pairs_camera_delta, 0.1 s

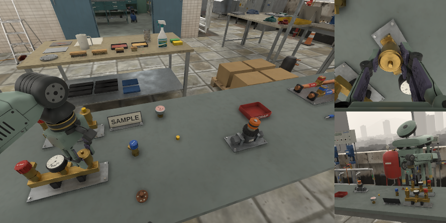R -262 142 480, 1 77 64, -31 61 -73, 37. Base. Head -7 40. Camera 537, 0 -76 -65

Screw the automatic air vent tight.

position x=-3 y=+0 z=+0 rotation rx=+0.5 ry=+20.7 rz=+18.1 grip=-10 | base forward=+0 left=+0 turn_left=+0.0 | head pan=+0.1 tilt=+0.0
